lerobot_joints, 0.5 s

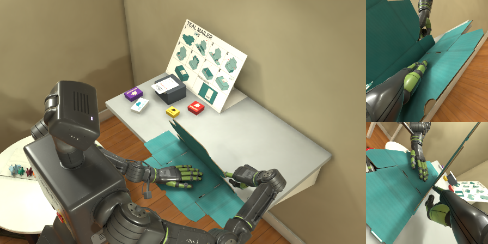R joints 47 26 -32 62 86 -83 -91, 552 -165 828, 17 18 -97, -17 97 15, 0, tips 32 83 87, 27 141 101, 5 40 64, -9 37 58, -21 38 55. L joints 20 33 -69 114 -18 -53 61, 400 20 753, 33 -14 -93, -84 41 -36, 30, tips 56 -104 74, 27 -143 97, 5 -154 102, -17 -144 98, -40 -123 85. Torso joints 415. Base. Camera -168 -710 2047, 45 55 -70, 77 -64 -1
{"right_j1.pos": 46.7, "right_j2.pos": 26.0, "right_j3.pos": -32.2, "right_j4.pos": 61.6, "right_j5.pos": 85.6, "right_j6.pos": -83.4, "right_j7.pos": -91.0, "right_grip.pos": 0, "right_thumb_x.pos": 31.6, "right_thumb_y.pos": 83.2, "right_thumb_z.pos": 87.3, "right_index_x.pos": 26.9, "right_index_y.pos": 140.5, "right_index_z.pos": 100.8, "right_middle_x.pos": 5.5, "right_middle_y.pos": 39.9, "right_middle_z.pos": 63.6, "right_ring_x.pos": -9.5, "right_ring_y.pos": 37.4, "right_ring_z.pos": 58.2, "right_little_x.pos": -20.9, "right_little_y.pos": 37.8, "right_little_z.pos": 54.7, "left_j1.pos": 20.3, "left_j2.pos": 32.7, "left_j3.pos": -68.9, "left_j4.pos": 113.7, "left_j5.pos": -17.7, "left_j6.pos": -52.5, "left_j7.pos": 60.6, "left_grip.pos": 31, "left_thumb_x.pos": 55.7, "left_thumb_y.pos": -103.5, "left_thumb_z.pos": 74.4, "left_index_x.pos": 27.2, "left_index_y.pos": -143.3, "left_index_z.pos": 96.9, "left_middle_x.pos": 4.9, "left_middle_y.pos": -153.7, "left_middle_z.pos": 101.6, "left_ring_x.pos": -17.2, "left_ring_y.pos": -144.3, "left_ring_z.pos": 98.1, "left_little_x.pos": -39.8, "left_little_y.pos": -123.2, "left_little_z.pos": 85.2, "t1.pos": 415.1, "forward.pos": 0.0, "left.pos": 0.0, "turn_left.pos": 0.0}

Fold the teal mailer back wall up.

{"right_j1.pos": 48.8, "right_j2.pos": 23.1, "right_j3.pos": -28.3, "right_j4.pos": 45.7, "right_j5.pos": 87.0, "right_j6.pos": -77.2, "right_j7.pos": -93.1, "right_grip.pos": 0, "right_thumb_x.pos": 32.1, "right_thumb_y.pos": 83.1, "right_thumb_z.pos": 87.5, "right_index_x.pos": 26.9, "right_index_y.pos": 146.7, "right_index_z.pos": 93.2, "right_middle_x.pos": 5.5, "right_middle_y.pos": 39.9, "right_middle_z.pos": 64.0, "right_ring_x.pos": -9.5, "right_ring_y.pos": 37.4, "right_ring_z.pos": 58.7, "right_little_x.pos": -20.3, "right_little_y.pos": 38.1, "right_little_z.pos": 54.3, "left_j1.pos": 21.6, "left_j2.pos": 32.2, "left_j3.pos": -69.7, "left_j4.pos": 112.3, "left_j5.pos": -13.1, "left_j6.pos": -54.2, "left_j7.pos": 59.1, "left_grip.pos": 15, "left_thumb_x.pos": 55.8, "left_thumb_y.pos": -103.5, "left_thumb_z.pos": 74.4, "left_index_x.pos": 27.3, "left_index_y.pos": -138.4, "left_index_z.pos": 102.0, "left_middle_x.pos": 3.8, "left_middle_y.pos": -139.4, "left_middle_z.pos": 114.8, "left_ring_x.pos": -16.9, "left_ring_y.pos": -138.2, "left_ring_z.pos": 104.3, "left_little_x.pos": -39.7, "left_little_y.pos": -123.1, "left_little_z.pos": 85.2, "t1.pos": 414.8, "forward.pos": -0.1, "left.pos": 0.0, "turn_left.pos": 0.0}
